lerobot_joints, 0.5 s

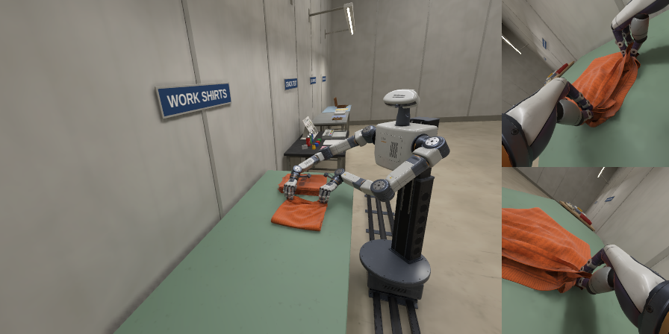R joints 52 43 -61 66 122 -30 -65, 700 -220 44, 32 34 -88, 61 64 47, 2, tips 17 34 126, 23 51 126, 8 52 127, -13 47 122, -27 49 109. L joints 54 -4 -90 84 -8 -104 98, 541 -100 40, 42 14 -90, -85 -28 -44, 0, tips 15 -36 126, 21 -49 125, 7 -50 126, -12 -48 122, -28 -49 109. Torso joints 686. Base. Camera 1280 1080 795, -23 -92 -33, -95 28 -11
{"right_j1.pos": 51.6, "right_j2.pos": 43.0, "right_j3.pos": -61.0, "right_j4.pos": 66.2, "right_j5.pos": 121.7, "right_j6.pos": -30.3, "right_j7.pos": -65.4, "right_grip.pos": 2, "right_thumb_x.pos": 16.7, "right_thumb_y.pos": 34.4, "right_thumb_z.pos": 125.5, "right_index_x.pos": 23.0, "right_index_y.pos": 51.0, "right_index_z.pos": 125.9, "right_middle_x.pos": 8.1, "right_middle_y.pos": 51.8, "right_middle_z.pos": 126.8, "right_ring_x.pos": -12.8, "right_ring_y.pos": 47.3, "right_ring_z.pos": 122.0, "right_little_x.pos": -27.3, "right_little_y.pos": 48.8, "right_little_z.pos": 108.7, "left_j1.pos": 53.6, "left_j2.pos": -4.5, "left_j3.pos": -89.9, "left_j4.pos": 83.8, "left_j5.pos": -8.5, "left_j6.pos": -104.2, "left_j7.pos": 98.4, "left_grip.pos": 0, "left_thumb_x.pos": 15.2, "left_thumb_y.pos": -36.0, "left_thumb_z.pos": 125.7, "left_index_x.pos": 21.4, "left_index_y.pos": -49.3, "left_index_z.pos": 125.3, "left_middle_x.pos": 7.3, "left_middle_y.pos": -50.4, "left_middle_z.pos": 126.2, "left_ring_x.pos": -12.4, "left_ring_y.pos": -47.8, "left_ring_z.pos": 122.0, "left_little_x.pos": -27.5, "left_little_y.pos": -49.1, "left_little_z.pos": 109.2, "t1.pos": 685.8, "forward.pos": 0.0, "left.pos": 0.0, "turn_left.pos": 0.0}

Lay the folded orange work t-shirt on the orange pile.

{"right_j1.pos": 51.6, "right_j2.pos": 43.1, "right_j3.pos": -61.0, "right_j4.pos": 66.2, "right_j5.pos": 121.7, "right_j6.pos": -30.3, "right_j7.pos": -65.4, "right_grip.pos": 0, "right_thumb_x.pos": 19.2, "right_thumb_y.pos": 71.0, "right_thumb_z.pos": 108.6, "right_index_x.pos": 18.3, "right_index_y.pos": 30.6, "right_index_z.pos": 116.5, "right_middle_x.pos": 5.3, "right_middle_y.pos": 39.5, "right_middle_z.pos": 120.4, "right_ring_x.pos": -12.7, "right_ring_y.pos": 47.9, "right_ring_z.pos": 121.7, "right_little_x.pos": -27.2, "right_little_y.pos": 48.7, "right_little_z.pos": 108.7, "left_j1.pos": 53.6, "left_j2.pos": -4.5, "left_j3.pos": -89.8, "left_j4.pos": 83.8, "left_j5.pos": -8.5, "left_j6.pos": -104.2, "left_j7.pos": 98.4, "left_grip.pos": 64, "left_thumb_x.pos": 14.9, "left_thumb_y.pos": -2.6, "left_thumb_z.pos": 124.5, "left_index_x.pos": 20.7, "left_index_y.pos": -92.1, "left_index_z.pos": 125.8, "left_middle_x.pos": 4.2, "left_middle_y.pos": -87.9, "left_middle_z.pos": 125.3, "left_ring_x.pos": -13.7, "left_ring_y.pos": -90.9, "left_ring_z.pos": 122.5, "left_little_x.pos": -29.2, "left_little_y.pos": -89.0, "left_little_z.pos": 109.6, "t1.pos": 685.8, "forward.pos": 0.0, "left.pos": -0.1, "turn_left.pos": 0.0}
